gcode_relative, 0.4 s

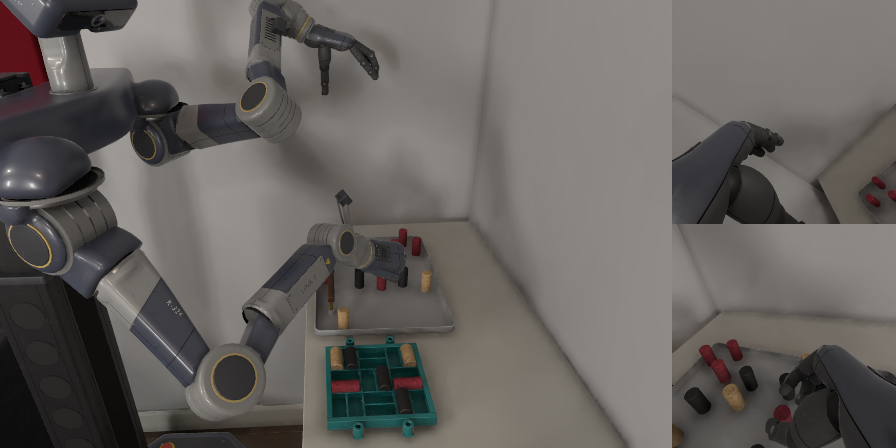R 549 102 932, -2 67 -74, 100 3 0, 16, tips 15 25 125, 15 69 125, 7 44 74, -10 40 66, -21 39 60. L 490 304 1288, 31 8 -95, -95 12 -30, 96, tips 15 12 123, 21 -106 124, 4 -106 125, -13 -107 122, -28 -104 102. Base. Camera 441 -769 1471, 1 89 -45, 100 -2 -2

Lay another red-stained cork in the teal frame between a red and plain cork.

T1 G91 G1 X0.4 Y-1.1 Z-3.1 A0.0 B0.0 C0.0 S15.6
